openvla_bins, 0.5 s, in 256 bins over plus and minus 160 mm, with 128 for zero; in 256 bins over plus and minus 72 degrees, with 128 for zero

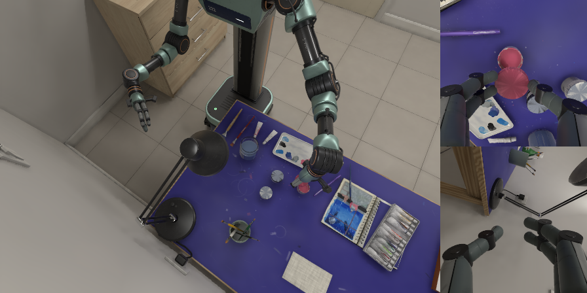R -307 -86 920, 36 89 -27, 30 -38 -88, 29, tips 0 -23 145, 12 22 147, -12 22 146. L 317 130 862, 5 39 92, -87 47 -15, 42, tips 0 29 145, 12 -30 146, -12 -31 146. Camera 940, -6 -38 -92

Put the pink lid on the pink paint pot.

128 128 128 128 128 128 58 128 128 128 128 128 128 128 128 128 132 129 129 128 129 128 54 128 128 128 128 128 128 128 128 128
